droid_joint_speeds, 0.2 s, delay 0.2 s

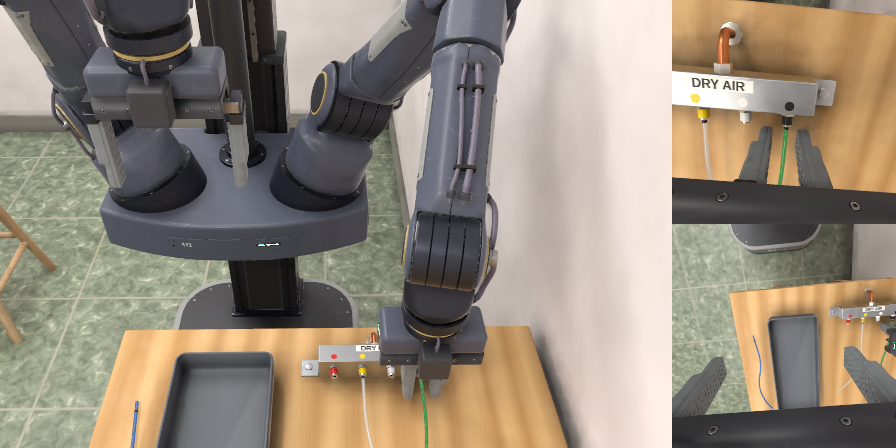R joints -36 35 8 57 -19 102 42, 445 16 295, 0 0 -100, 0 100 0, 110. L joints 9 34 7 89 -28 60 11, 511 271 25, 0 0 -100, 0 100 0, 22. Torso joints 423. Camera 926 162 646, -75 1 -66, 2 100 0

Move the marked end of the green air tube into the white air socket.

[0.00, 0.00, 0.00, 0.00, 0.00, 0.00, 0.00, 0.00, 0.00, 0.00, 0.00, 0.00, 0.00, 0.00, 0.00, 1.00, 0.000]
